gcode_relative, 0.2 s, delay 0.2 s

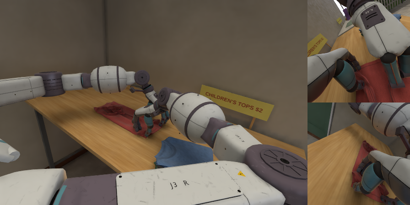R 717 -131 823, 1 2 -100, 20 98 3, 40, tips 21 28 153, 29 88 155, 6 88 154. L 837 -147 824, -1 -1 -100, -7 100 -1, 41, tips 21 -27 153, 29 -88 155, 6 -89 154. Base. Camera 126 -459 1321, 81 38 -44, 47 -88 9

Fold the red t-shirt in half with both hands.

T1 G91 G1 X0.2 Y3.3 Z-0.4 A0.4 B-0.2 C0.0 S26.2
T1 M100 (thumb) 0.1 1.3 0.0
T1 M100 (index) 0.1 -3.1 -0.1
T1 M100 (middle) 0.1 -3.6 -0.4
T2 G91 G1 X-0.3 Y3.0 Z-0.2 A0.0 B0.0 C0.0 S27.8
T2 M100 (thumb) 0.0 -1.0 0.4
T2 M100 (index) 0.0 3.8 0.0
T2 M100 (middle) 0.0 3.4 0.0
